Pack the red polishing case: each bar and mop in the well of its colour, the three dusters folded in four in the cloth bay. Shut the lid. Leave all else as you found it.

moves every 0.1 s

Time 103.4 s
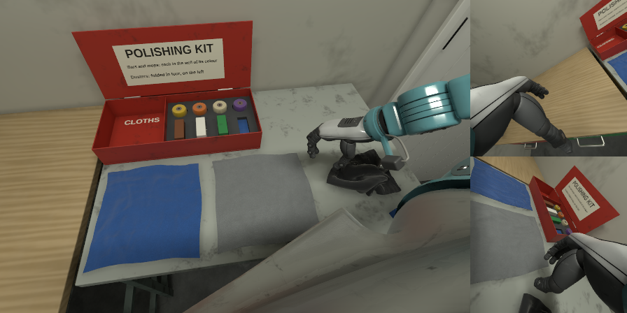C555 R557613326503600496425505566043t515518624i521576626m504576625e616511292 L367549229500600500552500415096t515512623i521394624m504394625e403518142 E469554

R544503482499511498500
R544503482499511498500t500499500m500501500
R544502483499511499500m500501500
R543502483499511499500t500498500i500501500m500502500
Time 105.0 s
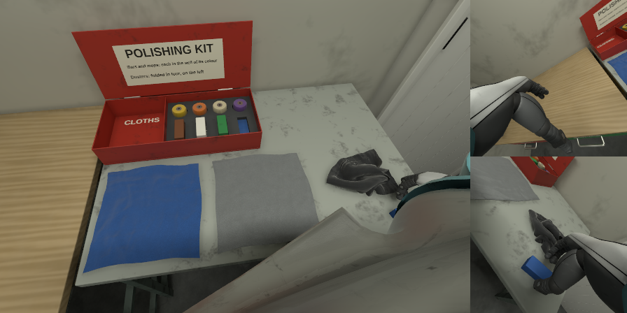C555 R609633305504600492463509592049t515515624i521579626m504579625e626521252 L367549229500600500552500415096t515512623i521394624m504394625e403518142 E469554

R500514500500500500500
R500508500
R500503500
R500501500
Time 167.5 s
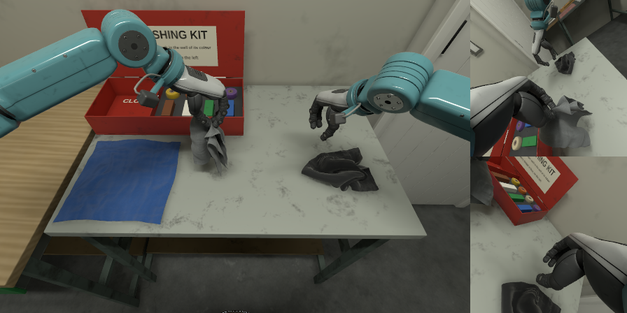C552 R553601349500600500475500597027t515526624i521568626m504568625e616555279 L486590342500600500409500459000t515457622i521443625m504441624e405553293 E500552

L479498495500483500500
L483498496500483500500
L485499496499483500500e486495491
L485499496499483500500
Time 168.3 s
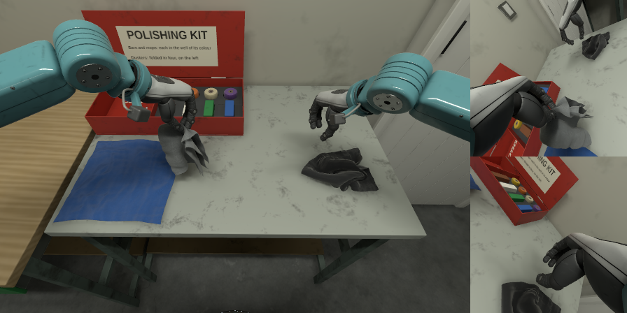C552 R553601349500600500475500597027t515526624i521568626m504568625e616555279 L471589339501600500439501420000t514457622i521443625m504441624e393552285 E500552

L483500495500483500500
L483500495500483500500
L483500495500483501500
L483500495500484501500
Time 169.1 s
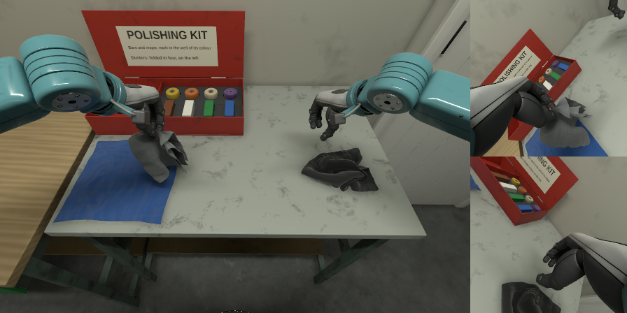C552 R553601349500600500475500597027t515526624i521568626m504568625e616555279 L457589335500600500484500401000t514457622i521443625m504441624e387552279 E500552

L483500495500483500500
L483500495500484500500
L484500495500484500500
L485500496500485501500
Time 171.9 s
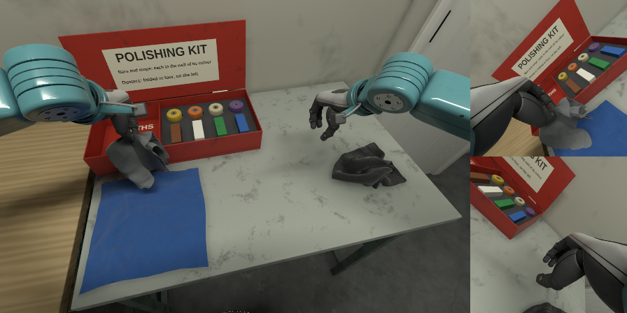C552 R553601349500600500475500597027t515526624i521568626m504568625e616555279 L446589332500600501520501402000t514457622i521443625m504441624e384551277 E500552

hold
hold
hold
hold
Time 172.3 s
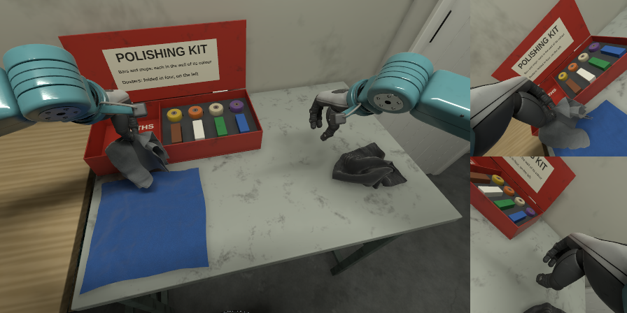C552 R553601349500600500475500597027t515526624i521568626m504568625e616555279 L446589332500600501520501402000t514457622i521443625m504441624e384551277 E500552

hold
E506499
E526496
E554492
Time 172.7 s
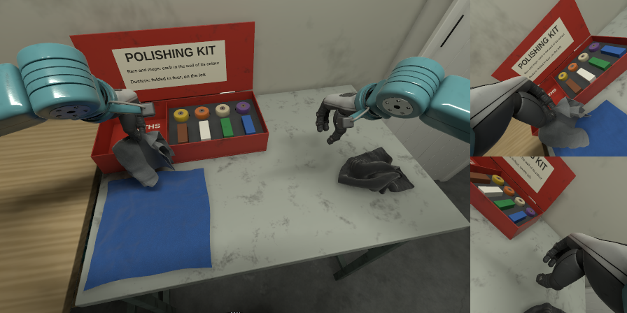C551 R560601346500600500480500598027t515526624i521568626m504568625e618555272 L452589334500600501514501401000t514457622i521443625m504441624e387551284 E503551

E573490
E572490
E550493
hold
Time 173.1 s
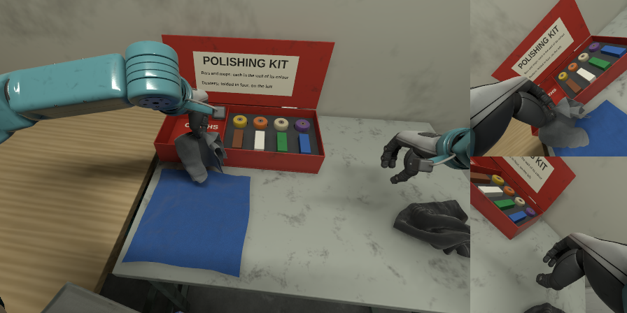C549 R589602325500600500508500600027t515526624i521568626m504568625e626556238 L483590343501600500487501401000t514457622i521443625m504441624e407552312 E519549

hold
hold
hold
hold
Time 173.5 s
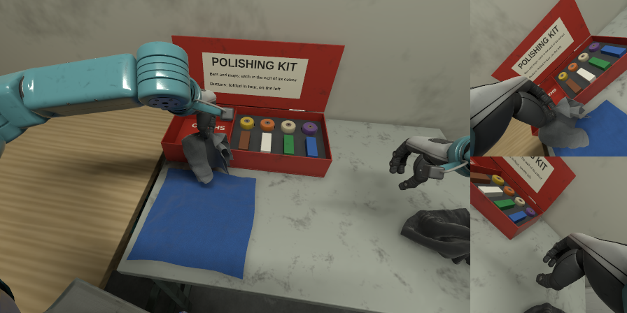C549 R591602323500600500510500600027t515526624i521568626m504568625e626556235 L485590344501600500485501401000t514457622i521443625m504441624e408552314 E520549

hold
hold
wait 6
L497501501
L493501502
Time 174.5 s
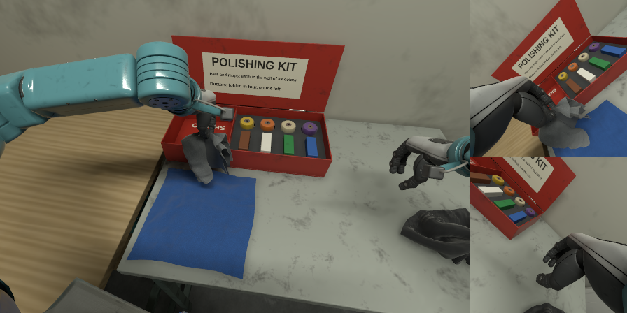C549 R591602323500600500510500600027t515526624i521568626m504568625e626556235 L485590344500600500485501401000t514457622i521443625m504441624e408552314 E520549

L487502503
L482503504500499500500
L479505507
L479506509500499500500
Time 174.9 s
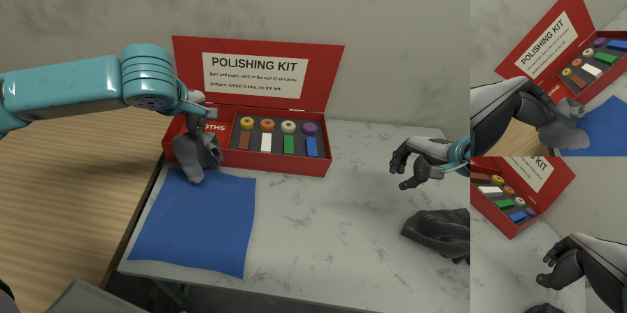C549 R591602323500600500510500600027t515526624i521568626m504568625e626556235 L478591346500600500486501401000t514457622i521443625m504441624e402552310 E520549

L483508511
L488510513
L494512514
L498512515
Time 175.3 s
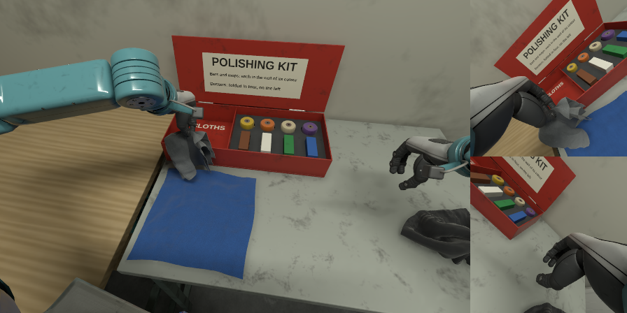C549 R591602323500600500510500600027t515526624i521568626m504568625e626556235 L473595351501600500486500401000t514457622i521443625m504441624e398552307 E520549

L501511515
L502511515
L502511515500499500500
L502511516
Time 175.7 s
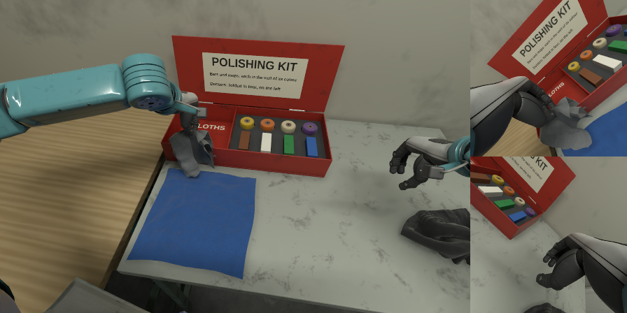C549 R591602323500600500510500600027t515526624i521568626m504568625e626556235 L473599356500600500487500401000t514457622i521443625m504441624e400554308 E520549

L502510516
L502510515
L502509515
L502508515
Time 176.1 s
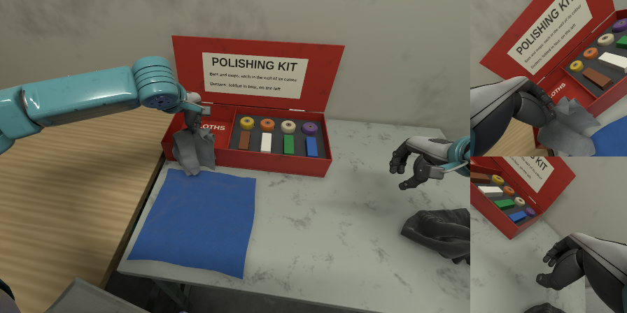C549 R591602323500600500510500600027t515526624i521568626m504568625e626556235 L474604364500600500487500401000t514457622i521443625m504441624e403556310 E520549

L502507515e508500505
L502507515
L502506515
L502507515
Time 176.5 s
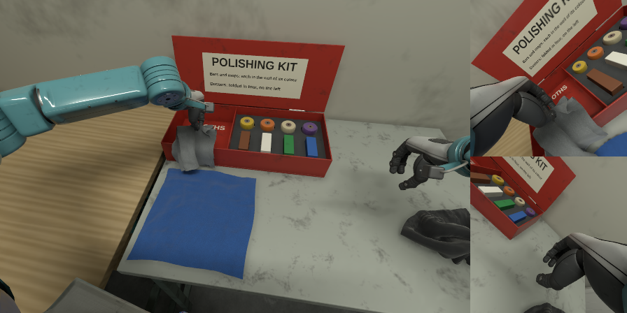C549 R591602323500600500510500600027t515526624i521568626m504568625e626556235 L475607370500600500487500401000t514457622i521443625m504441624e406557311 E520549

L502507515
L503507515
L502506514
L502506513
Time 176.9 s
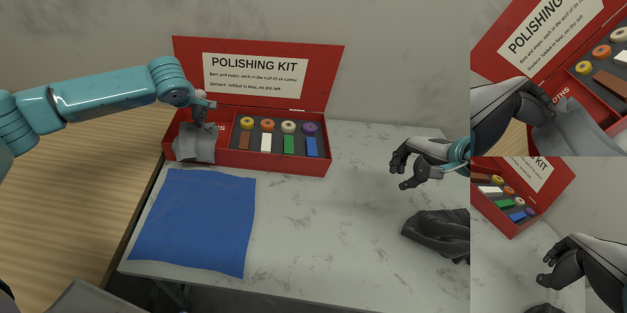C549 R591602323500600500510500600027t515526624i521568626m504568625e626556235 L476610375500600500487500401000t514457622i521443625m504441624e409558313 E520549

L501504510
L501503507
hold
hold
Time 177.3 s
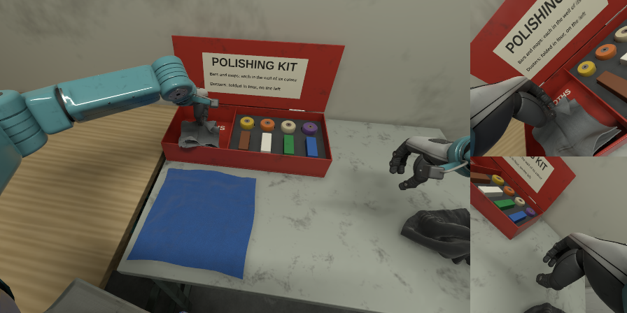C549 R591602323500600500510500600027t515526624i521568626m504568625e626556235 L476611379500600500487500401000t514457622i521443625m504441624e411559314 E520549

hold
hold
hold
hold
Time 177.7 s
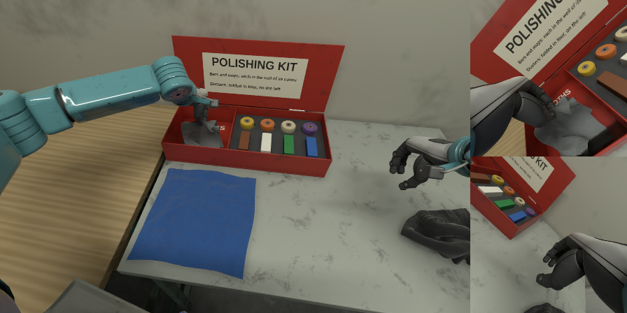C549 R591602323500600500510500600027t515526624i521568626m504568625e626556235 L476611379500600500487500401000t514457622i521443625m504441624e411559314 E520549

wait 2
L500501502
L500503504
L501505506
L501507507501501500500
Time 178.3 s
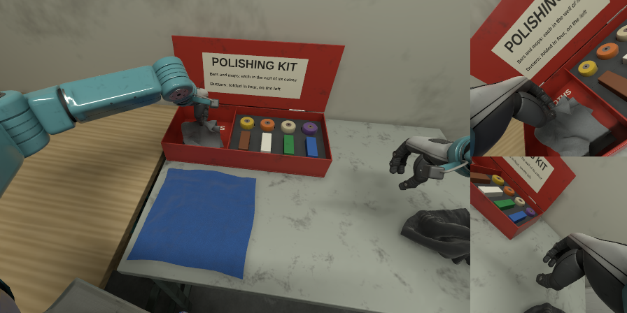C549 R591602323500600500510500600027t515526624i521568626m504568625e626556235 L476612380500600500487500401000t514457622i521443625m504441624e412560314 E520549

L501508509502501500500
L502509510
L502509510502500500500
L501509510
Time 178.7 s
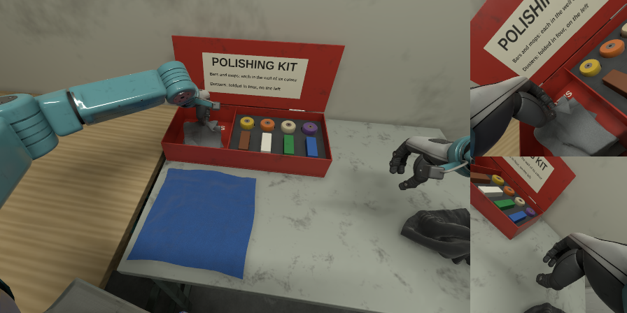C549 R591602323500600500510500600027t515526624i521568626m504568625e626556235 L477616385500600502486502401000t514457622i521443625m504441624e415561315 E520549

L501509510502500500500
L501510510
L501510509502500500500
L501509509
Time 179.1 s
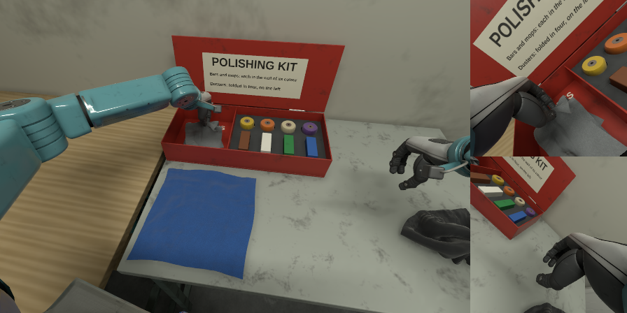C549 R591602323500600500510500600027t515526624i521568626m504568625e626556235 L477620389500600504486504401000t514457622i521443625m504441624e418563315 E520549

L501509508502500500500
L501509508502500500500
L502509507502500500500
L501509506503500500500
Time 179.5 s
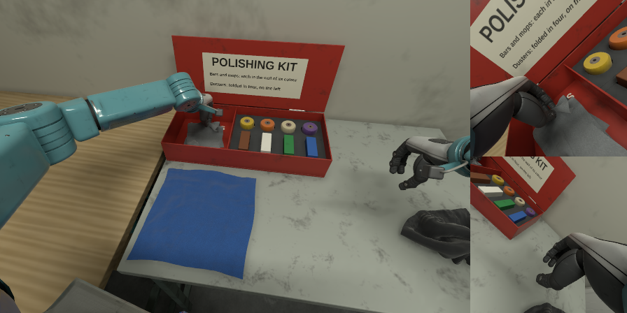C549 R591602323500600500510500600027t515526624i521568626m504568625e626556235 L478624392500600507486507401000t514457622i521443625m504441624e421565316 E520549

L501509506
L500508506502500499500
L501505505502500499500
L500504503
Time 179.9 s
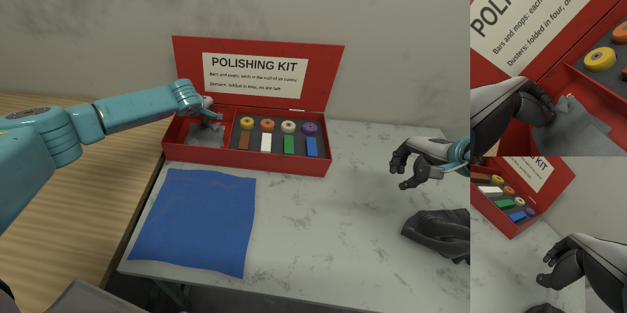C549 R591602323500600500510500600027t515526624i521568626m504568625e626556235 L478627394501600510486510401000t514457622i521443625m504441624e422567315 E520549

hold
hold
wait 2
Lt503487495
L500500500501500500500t503489496i499509497m500504499e499497501
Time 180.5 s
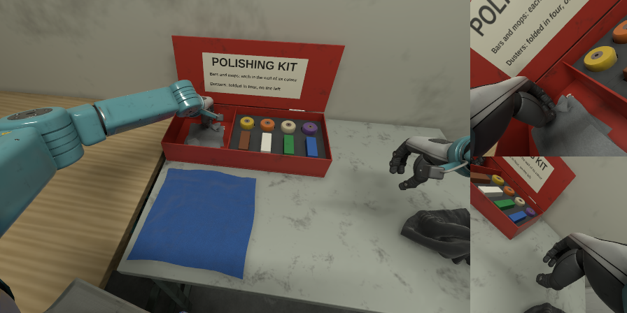C549 R591602323500600500510500600027t515526624i521568626m504568625e626556235 L478627395501599510486510401000t514457622i521443625m504441624e422567316 E520549

Lt503490497i499508497m500503499
L500499499501500500500t502494498i500506498m500502499
L500499499501500500500t502503501i500500499m500499500
L500500499502500499500t501510502i500495501m500497501
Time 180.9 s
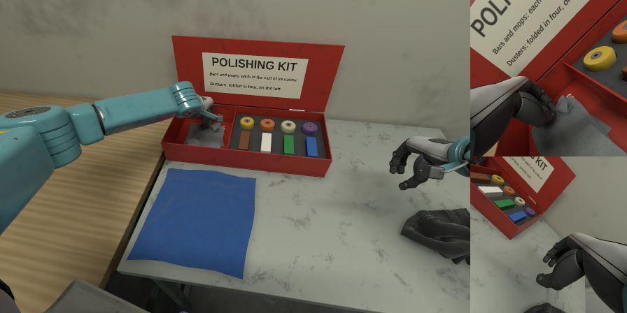C549 R591602323500600500510500600027t515526624i521568626m504568625e626556235 L478627395501599512486512402001t514458623i521443625m504441625e422567316 E520549

Lt501510502i500496501m500498501
L500500500501500500500t500512501i500493501m500495500
L501500500501499500500t500504500i500498500m500499500
L501500499t500506500i500495500m500495500
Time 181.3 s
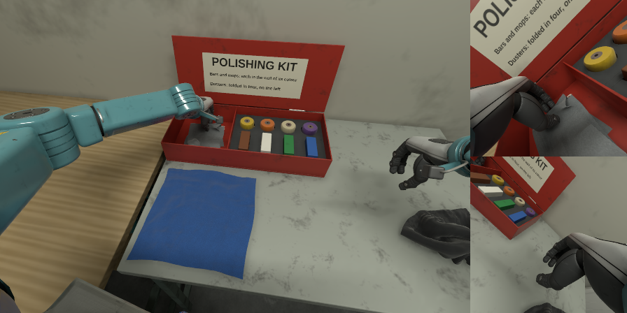C549 R591602323500600500510500600027t515526624i521568626m504568625e626556235 L478627395502599514487514402017t515470624i521437625m504437625e421567315 E520549

L500500499501500500500t500502500i500498500m500498500
L499500500501500500500t500504500i500496500m500496500
L500500500
hold
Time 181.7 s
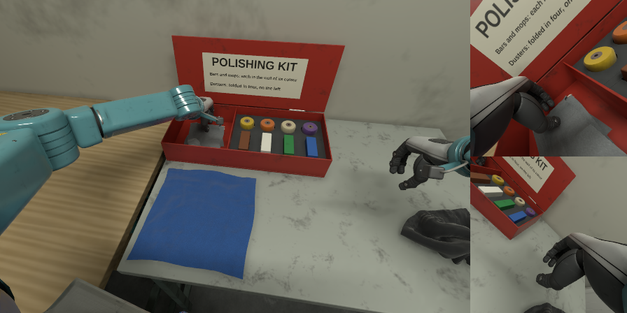C549 R591602323500600500510500600027t515526624i521568626m504568625e626556235 L478627395502599515487515402024t515473624i521434625m504433625e421567315 E520549

hold
hold
L500498500
L500496500
L500492500
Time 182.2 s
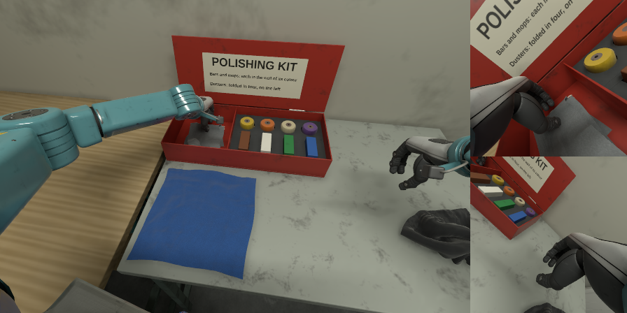C549 R591602323500600500510500600027t515526624i521568626m504568625e626556235 L478626394502599515487515402026t515474624i521433625m504433625e421567315 E520549

L500489499
L500486499
L500485500
L499485500499501500500
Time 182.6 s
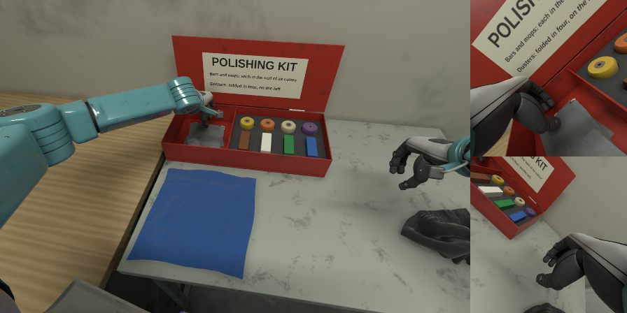C549 R591602323500600500510500600027t515526624i521568626m504568625e626556235 L478622394502599515487515402026t515474624i521433625m504433625e419565315 E520549

L499485498
L500480496498500500500
L499475495497500500500
L499473493497500500500
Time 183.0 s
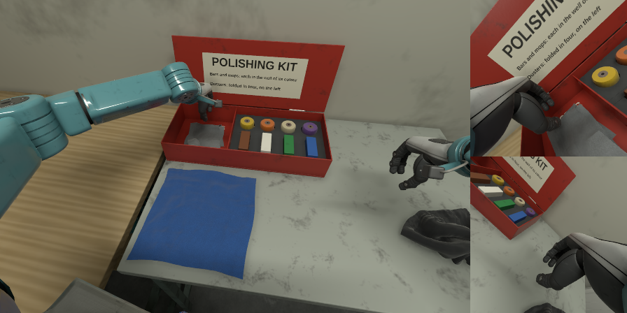C549 R591602323500600500510500600027t515526624i521568626m504568625e626556235 L478613393502599512487513402026t515474624i521433625m504433625e417562316 E520549

L498474491497500500500
L497475489497500501500e492485501
L495476487496500501500t500503500i500497500m500497500
L494480483
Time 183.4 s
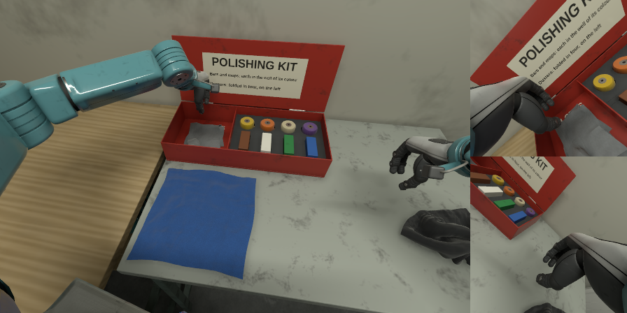C549 R591602323500600500510500600027t515526624i521568626m504568625e626556235 L477602388501600508486508401027t515474624i521432625m504432625e414556316 E520549

L492484480497500500500
L491488478497500500500t500504500i500496500m500496500
L490490476t500503500i500498500m500498500
L489491475498500501500t500506500i500495500m500495500
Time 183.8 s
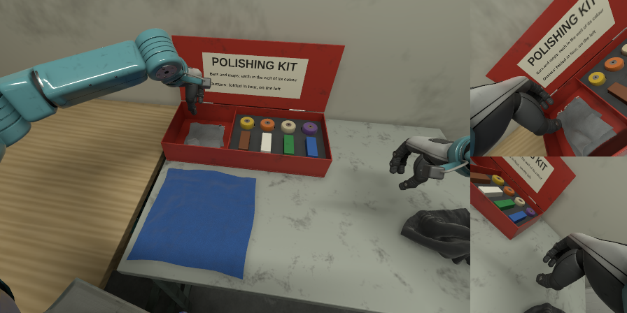C549 R591602323500600500510500600027t515526624i521568626m504568625e626556235 L473597379501600505486505401035t515478624i521428625m504428625e407554313 E520549

L488492474497500501500t500502500i500498500m500498500
L489492474497500500500t500506500i500494500m500494500
L490493476497500500500t500502500i500498500m500498500
L492495482t500505500i500496500m500496500
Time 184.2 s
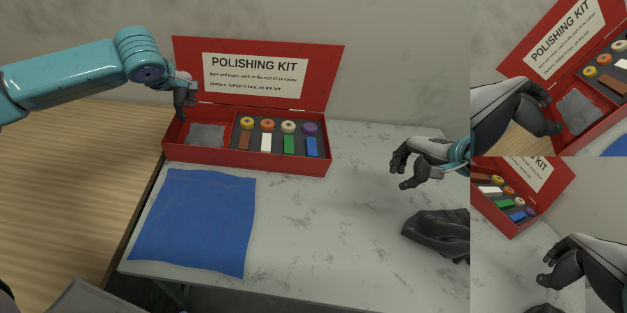C549 R591602323500600500510500600027t515526624i521568626m504568625e626556235 L469593368501600502486502401045t515483624i521423626m504423625e400551309 E520549

L494497489
L498498495
hold
L500500500
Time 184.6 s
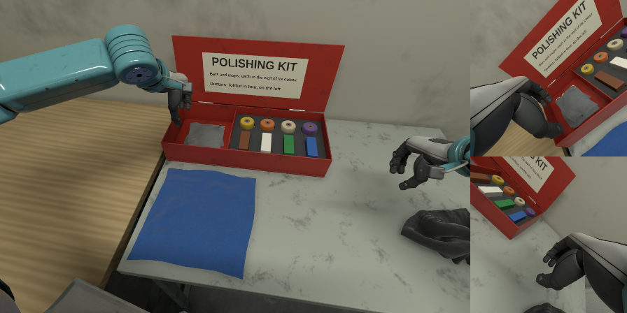C549 R591602323500600500510500600027t515526624i521568626m504568625e626556235 L467592365500600501486501401049t515486624i521421625m504421625e398551307 E520549

hold
hold
B497502504
B488510514
B477520528
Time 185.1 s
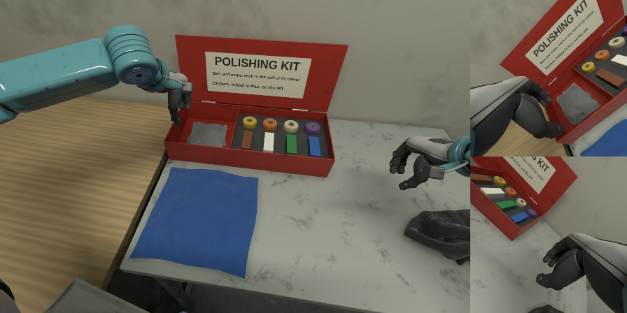C549 R590603323500600500510500600027t515526624i521568626m504568625e624556235 L467593365500600501486501401049t515486624i521421625m504421625e396551307 E520549

B467529540
B461534547
B460535547
B464531542
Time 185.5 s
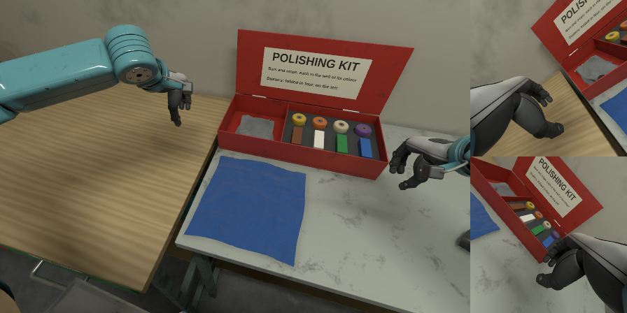C549 R591602323500600500510500600027t515526624i521568626m504568625e626556235 L467592365501600501486501401049t515486624i521421625m504421625e398551307 E520549

B473523533
B484513519
hold
hold
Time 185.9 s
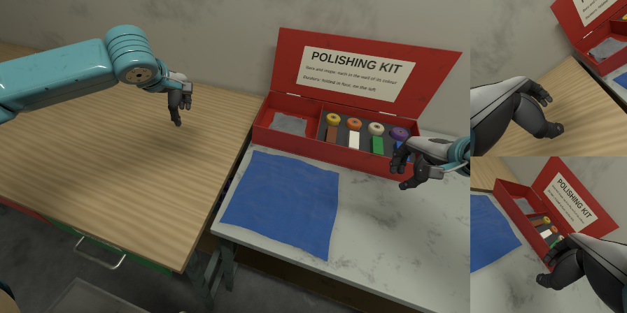C549 R591602323501600500510500600027t515526624i521568626m504568625e626556236 L467592365501600501486501401050t515486624i521421625m504421625e398551307 E520549

hold
hold
hold
hold
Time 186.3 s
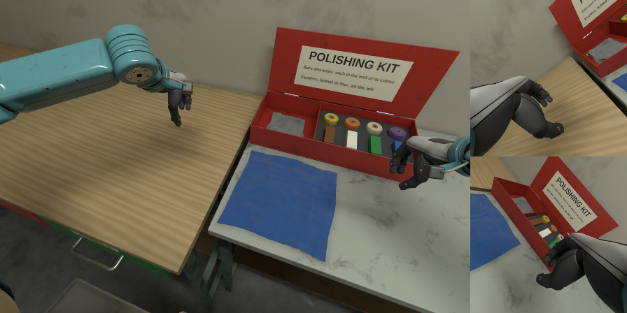C549 R591602323500600500510500600027t515526624i521568626m504568625e626556235 L467592365501600501486501401050t515486624i521421625m504421625e398551307 E520549

hold
E493501
E471504
E444508
